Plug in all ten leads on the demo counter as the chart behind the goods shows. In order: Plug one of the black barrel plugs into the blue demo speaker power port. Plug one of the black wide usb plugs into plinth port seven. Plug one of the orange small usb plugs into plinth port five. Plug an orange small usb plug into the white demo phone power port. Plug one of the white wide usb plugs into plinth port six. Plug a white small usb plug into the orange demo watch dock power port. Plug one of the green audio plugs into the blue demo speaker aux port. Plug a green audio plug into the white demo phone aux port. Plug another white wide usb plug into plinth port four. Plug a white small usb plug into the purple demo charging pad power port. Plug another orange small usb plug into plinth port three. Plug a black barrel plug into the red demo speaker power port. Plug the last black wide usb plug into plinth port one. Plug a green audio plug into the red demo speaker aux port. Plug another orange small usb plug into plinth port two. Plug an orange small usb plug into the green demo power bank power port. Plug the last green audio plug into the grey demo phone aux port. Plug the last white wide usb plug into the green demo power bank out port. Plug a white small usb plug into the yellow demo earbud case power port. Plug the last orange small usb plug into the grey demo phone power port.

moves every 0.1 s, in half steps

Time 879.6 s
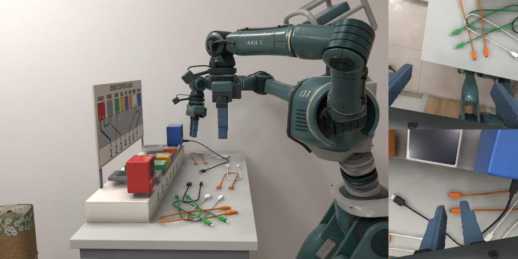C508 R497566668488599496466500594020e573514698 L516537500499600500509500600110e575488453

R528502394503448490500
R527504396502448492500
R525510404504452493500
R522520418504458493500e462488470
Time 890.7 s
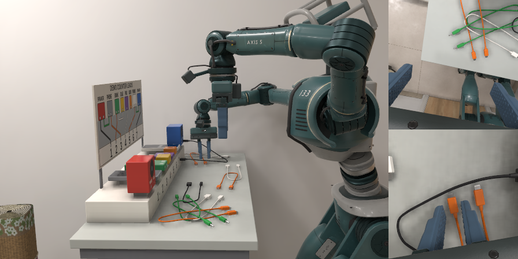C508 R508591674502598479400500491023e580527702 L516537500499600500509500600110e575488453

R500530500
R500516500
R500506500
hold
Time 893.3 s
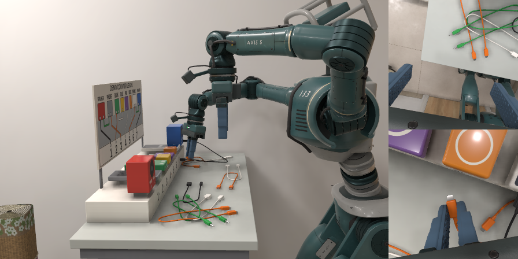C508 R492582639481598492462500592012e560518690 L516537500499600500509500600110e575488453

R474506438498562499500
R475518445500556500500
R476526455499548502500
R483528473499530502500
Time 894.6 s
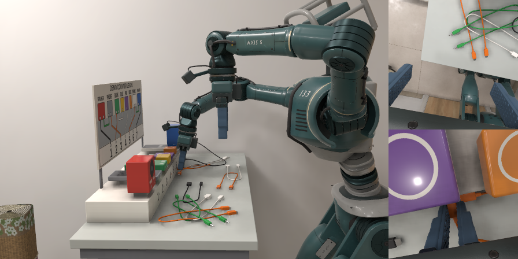C508 R484588626480598500510502600012e547519677 L516537500499600500509500600110e575488453

R490500501
R488502500
R486502501
R483502502
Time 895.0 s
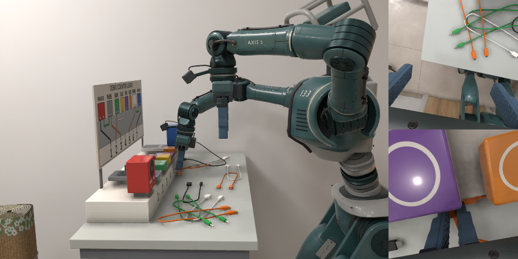C508 R483588626481598500509501600012e546519676 L517537500499600500509500600110e575488453

R480502503
R478502502
R497502501500500500500
R497502501501500503500
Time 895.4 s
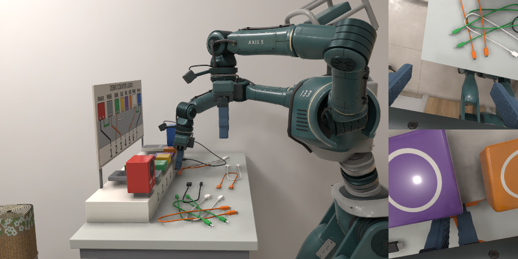C508 R482588626482598500510501600012e545520675 L517537500499600500509500600110e575489453

hold
R497502501
hold
hold
R497502501499500502500
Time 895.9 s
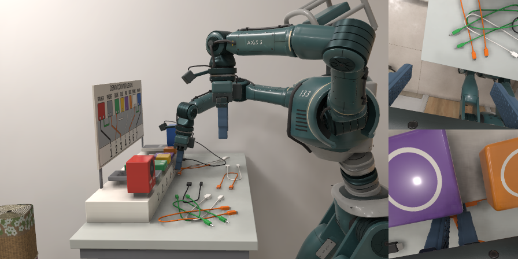C508 R482588626481598501510501600012e546519676 L517537500499600500509500600110e575489453

R499502502
R502502501
hold
hold
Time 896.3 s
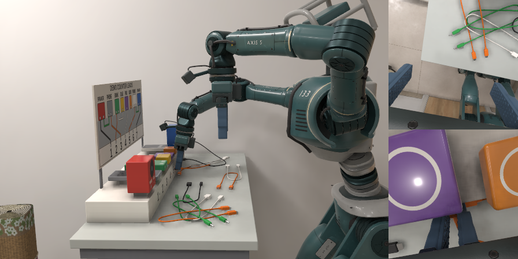C508 R482588626480598500510502600012e546519676 L516537500499600500509500600110e575489453

R502502501500500500515
R502502501500500500511
hold
hold
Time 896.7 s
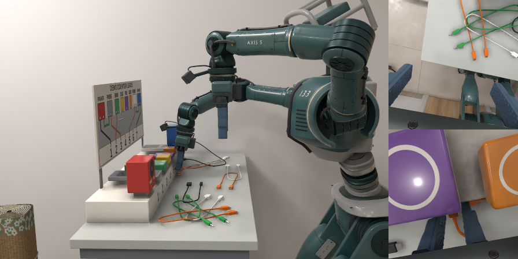C508 R482588626480598500510502600023e546520676 L516537500499600500509500600110e575489453

R500498500
R501492498
R503482499
R508468502
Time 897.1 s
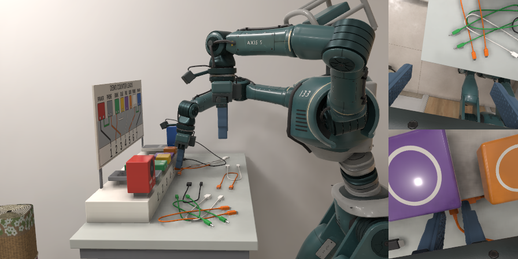C508 R483586626480598500509502600023e546519677 L516537500499600500509500600110e575488453

R512460511
R506478535500498496500
R498504558502498492500
R495536552501500494500
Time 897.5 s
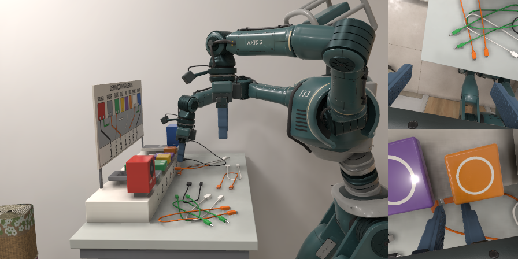C508 R484583635483599501509501600023e550518680 L516537500499600500509500600110e575489453

R496554528e502516505
R500548509e499514502
R499528502500500500500
R499514502
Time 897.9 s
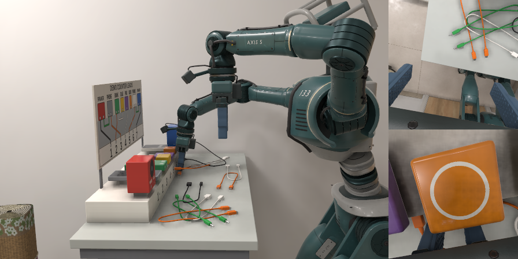C508 R483592637484599501509501600023e550521681 L516537500499600500509500600110e575488453

R500504500
hold
hold
R500500500
R500504500
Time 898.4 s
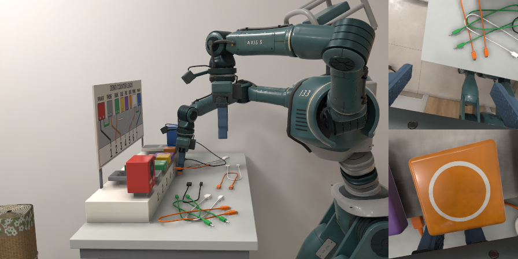C508 R483592637484599501509501600023e550522681 L516537500499600500509500600110e575488453

R500506500
R500506500
R500504500
R500506500
R500500500
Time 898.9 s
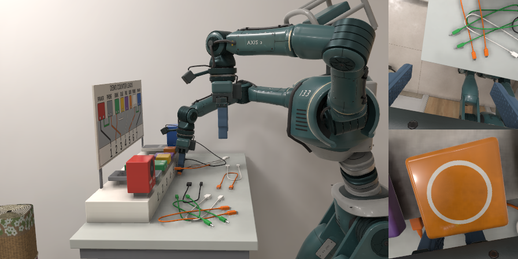C508 R483593637484599500509501600022e550522681 L517537500499600500509500600110e575488453

hold
hold
hold
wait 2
R502502501
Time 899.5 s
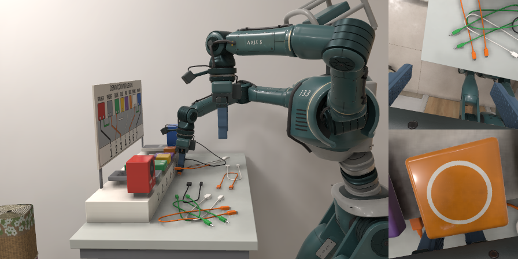C508 R483593637484599501509501600023e550522681 L516537500499600500509500600110e575488453

R502502501500502500500
R504504505500506500500
R507504508501510498500
R513504514501514498500
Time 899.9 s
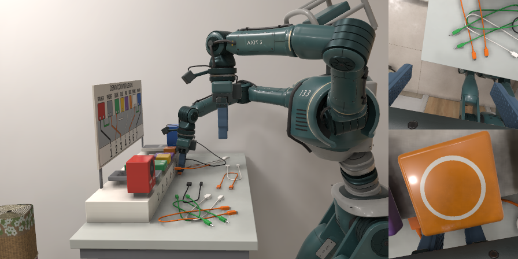C508 R484593637484599501513501599023e550522682 L517537500499600500509500600110e575488453

R518504517500520500500
R521504520500524500500
R521502520500524500500
R523502521500526500500
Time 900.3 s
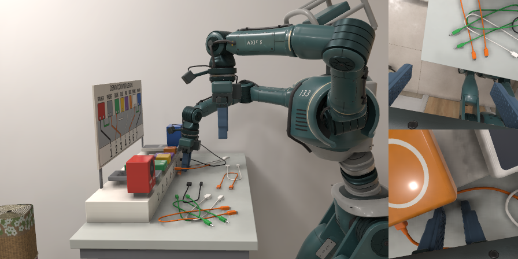C508 R489594641484599503529501596023e554522685 L516537500499600500509500600110e575488453

R522500519502526501500
R520498518501524498500
R518498517501522498500
R516500513500516500500
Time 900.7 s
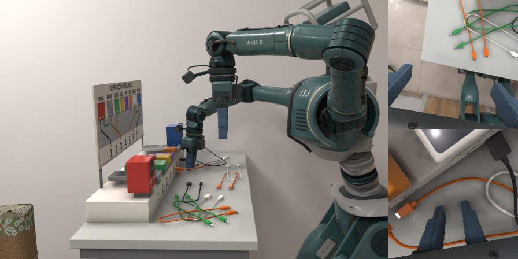C508 R493593645486599507546501589023e557522688 L516537500499600500509500600110e575488453

R511500508500512500500
hold
R502500501500502500500
R500500500
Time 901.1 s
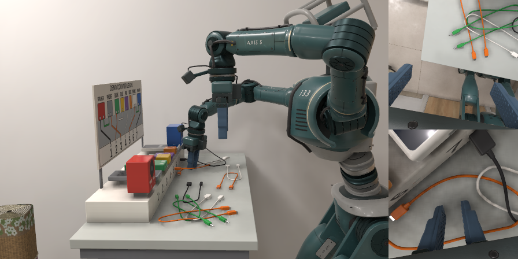C508 R495593646486599507551501586023e558522689 L516537500499600500509500600110e575488453

hold
R500498500
R500486500500496500500e501484498
R500466500500488500500e504478500
R499438497501472498500
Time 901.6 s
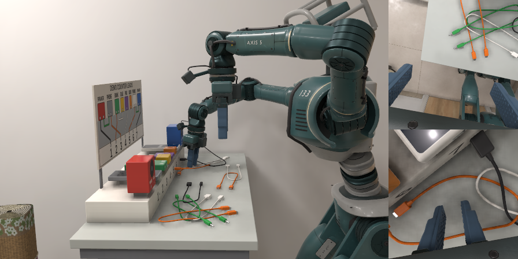C508 R495590646486599507548501588023e559519689 L516537500499600500509500600110e575488453

R497420496499458497500
R494426494498444495500
R495446493498434495500
R496466491501430494500
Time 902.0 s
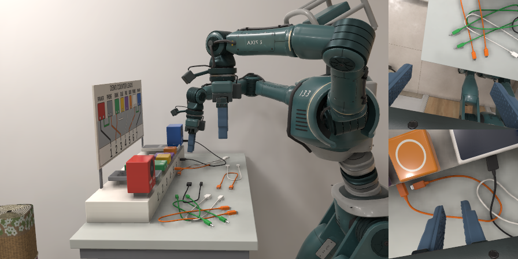C508 R494575645487599500509501600023e561515690 L516537500499600500509500600110e575488453

R495482493501430494500e494496494
R494494490501428494500e488494489
R494498490503428495500
R495500493503430495500
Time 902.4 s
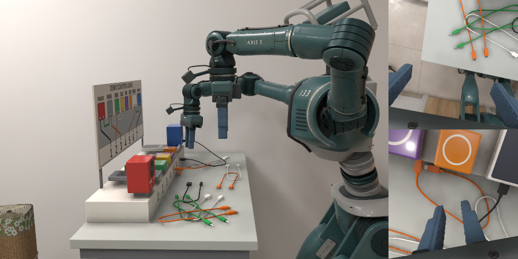C508 R493572643492600496456500590023e558515688 L516537500499600500509500600110e575488453

R495502493503432495500
R495500493503436495500
R496500495504446497500
R497500496503462499500
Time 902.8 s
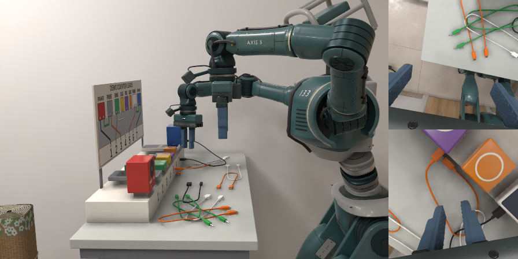C508 R492572642497600496420501560023e555516686 L516537500499600500509500600110e575488453

R499500497503476499500
R498500499
R498500499500498500500
hold
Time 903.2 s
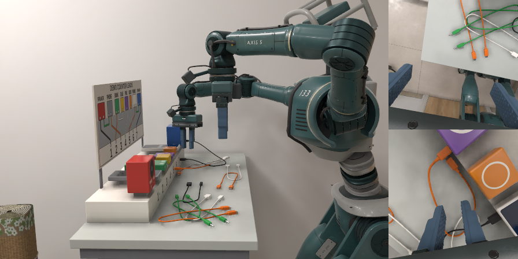C508 R491572641498600496414500551023e554517685 L516537500499600500509500600110e575488453

hold
R500504504497504501493
R499510511496512503500
R498516520493520505500e521506520
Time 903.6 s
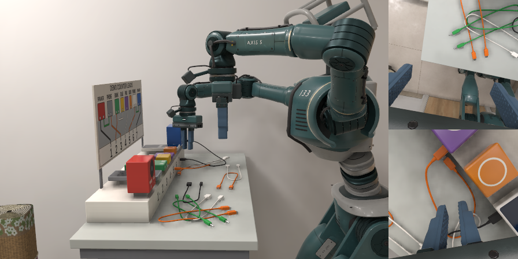C508 R491573643497600494417500556016e555517686 L516537500499600500509500600110e575488453

R497522526491528509500e527510526
R497524530490532510500e532512529
R496526532489534512500
R494526531491534513500
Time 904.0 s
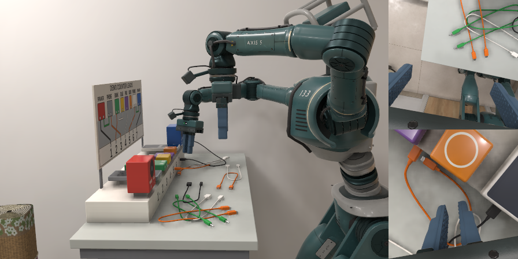C508 R490579650486598489433499575016e562520692 L516537500499600500509500600110e575488453

R494528531492534511500
R494536528492530511500
R490546522494524511500
R488550509496514507500
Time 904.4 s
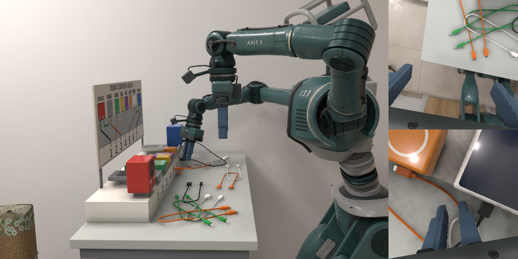C508 R489588655476596488450499587016e567524696 L516537500499600500509500600110e575488453

R489548499499506502500
R491536495
R495522497
hold
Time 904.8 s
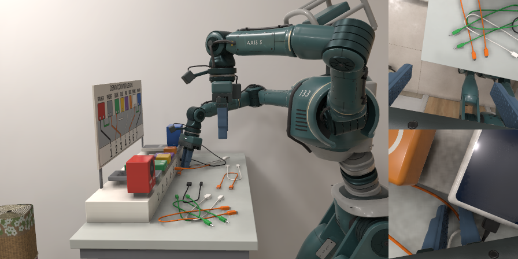C508 R487594654476596488451499587016e566527695 L516537500499600500509500600110e575488453

R500502500
hold
hold
R500500500500500500484
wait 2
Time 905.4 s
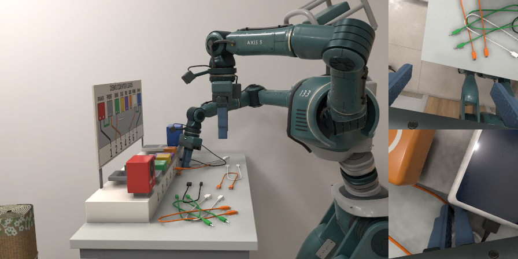C508 R487594654476596488451499587003e565527695 L516537500499600500509500600110e575488453

hold
hold
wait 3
R504498500500496500500
R512494500499490502500
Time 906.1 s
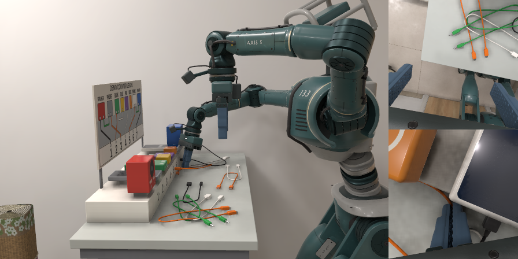C508 R488594654476596487450499586002e566527695 L516537500499600500509500600110e575488453

R523488499497482501500e524494515
R533484498497474501500e528490515
R536486497497468501500
R536488497498464499500
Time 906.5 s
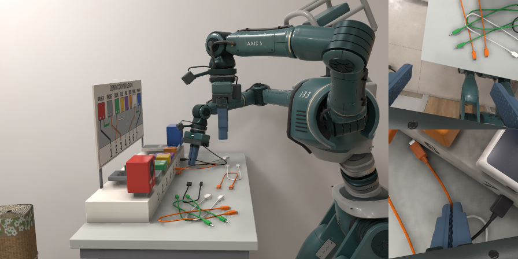C508 R495591654478596481433499574002e571527698 L516537500499600500509500600110e575489453

R531488497499460497500
R529496497502460496500
R522498496504466497500
R518498496504470497500
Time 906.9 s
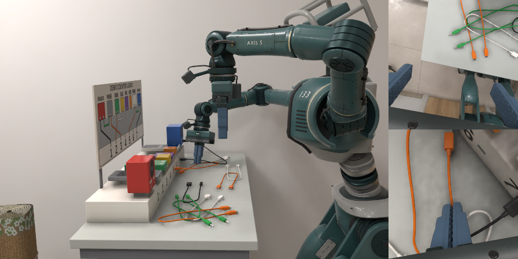C508 R500590653486596477415500552002e574527700 L516537500499600500509500600110e575489454

R513498498502478496500
R507500499501488498500
hold
R502500501
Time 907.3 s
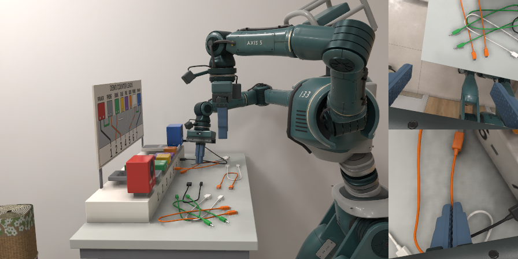C508 R502590653489597477411500545002e574527700 L516537500499600500509500600110e575489454

hold
hold
hold
R504500502500502500500
R509500505500506500500
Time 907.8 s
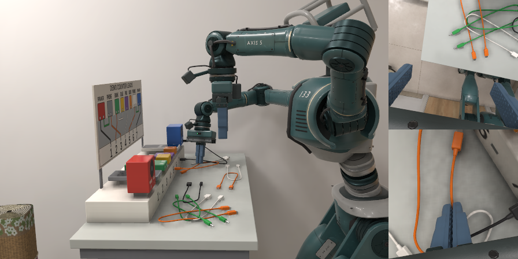C508 R502590653488597477411500546002e574527700 L516537500499600500509500600110e575489454

R517502507500510500500
R520502509500512500500
R516502509500510500500
R511500506500506500500
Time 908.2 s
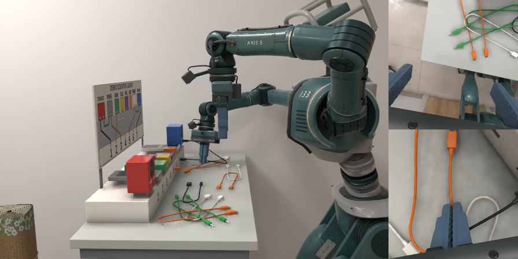C508 R506590655486597478415500553002e579527702 L516537500499600500509500600110e575489454

hold
hold
hold
R500502500500500500520
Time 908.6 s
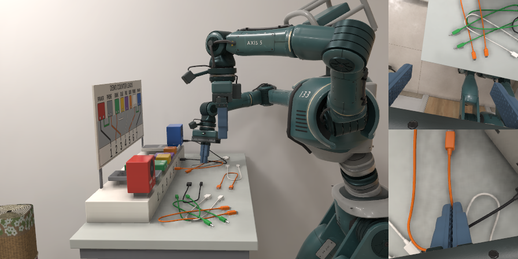C508 R506590655486597478415500553002e579527702 L516537500499600500509500600110e575489454

hold
hold
hold
hold
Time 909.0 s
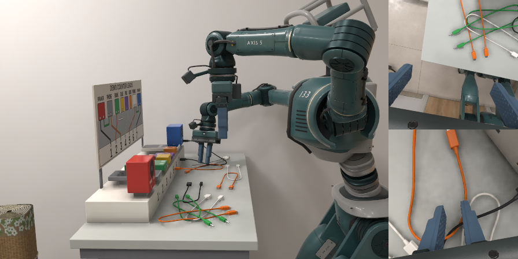C508 R506590655486597478415500553022e579527702 L516537500499600500509500600110e575489454

hold
R500494500
R503486499
R505474498e506484501
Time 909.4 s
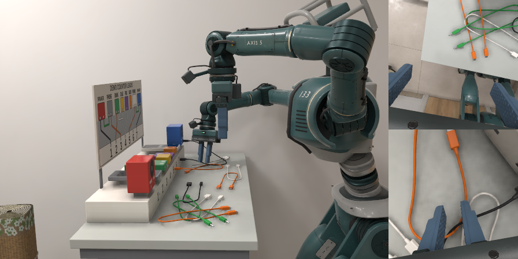C508 R507589655486597478415500553022e580527702 L516537500499600500509500600110e575489454

R509458500
R496448491500506500500
R469452474497516501500
R447464460496522503500
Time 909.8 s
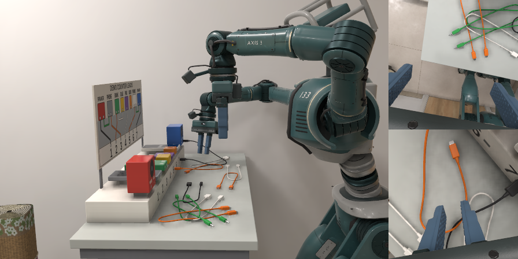C508 R505579652484596478419500558022e578523701 L517537500499600500509500600110e575489454

R439482458496524503500
R446494466496522503500
R462500477496514503500
R482500488498508504500
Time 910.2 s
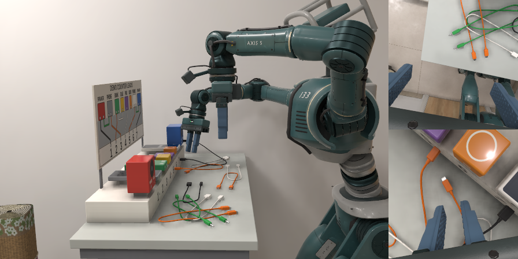C508 R493577645480596478428501570022e568522696 L516537500499600500509500600110e575489454

R494500494
R498500499500500500500
hold
hold
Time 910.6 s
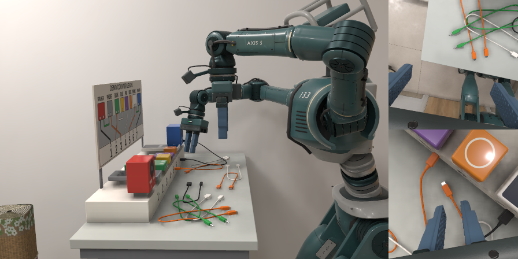C508 R492577644479595478429500571022e567522696 L516537500499600500509500600110e575489454

R498516492495494504504
R493532483492488507500
R489548474490484510500
R487556470488484509500
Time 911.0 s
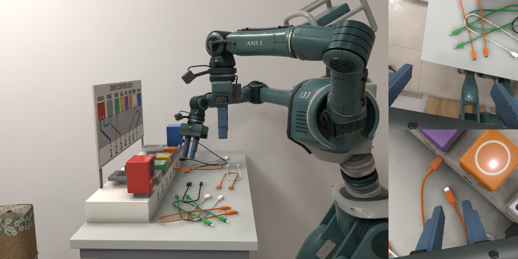C508 R491583641476593472424500565026e567525696 L516537500499600500509500600110e575489454

R493554480492490507500
R498544492495496504500
R499532497
R500520500
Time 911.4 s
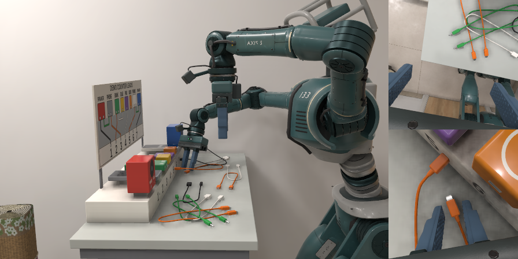C508 R490593638475591467421500561026e566530695 L516537500499600500509500600110e575489454

hold
R500502500
hold
hold
R500500500500498500474
